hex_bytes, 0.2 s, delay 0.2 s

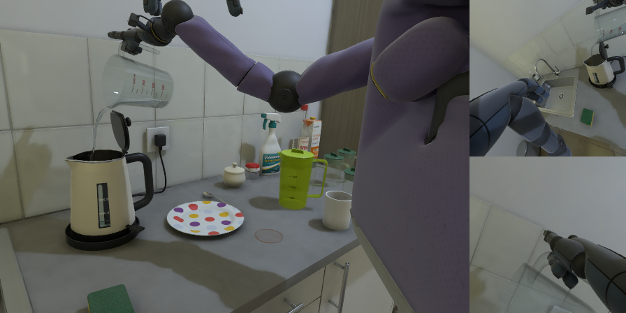R -281 -15 839, -53 82 19, -45 -47 76, 0, tips 58 82 67, 26 20 53, 7 20 53. L -54 -78 421, 0 100 0, 100 0 -8, 83, tips 17 11 104, 26 -92 107, 7 -92 107. Camera 429, 1 26 97, 100 -5 0

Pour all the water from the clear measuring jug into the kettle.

8247FA7FB7FE7BE7DCFFF800800800800800800800800800800800800800800800000800800800800800800800800800
